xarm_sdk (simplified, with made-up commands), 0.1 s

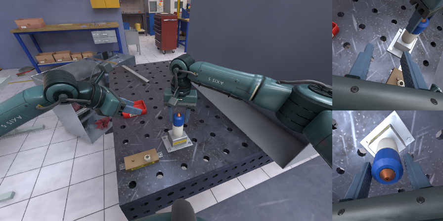R 517 0 143, -1 1 -100, 1 100 1, 51. L 474 156 218, 54 -54 -65, -70 -71 0, 44. Base. Head 6 39. Camera 115 8 505, 77 8 -63, 10 -100 0
right.set_servo_cartesian([516.8, 0.3, 143.0, 179.6, -0.4, 179.3])
right.set_gripper_position(394)
left.set_servo_cartesian([473.9, 155.6, 218.3, 179.9, -49.7, -44.6])
left.set_gripper_position(343)
base.move(0.0, 0.0, 0.0)
head.move(5.7, 38.9)

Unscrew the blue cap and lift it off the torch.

right.set_servo_cartesian([516.8, 0.4, 144.0, 180.1, -0.3, 151.3])
left.set_servo_cartesian([473.9, 155.6, 218.4, 179.9, -49.7, -44.6])
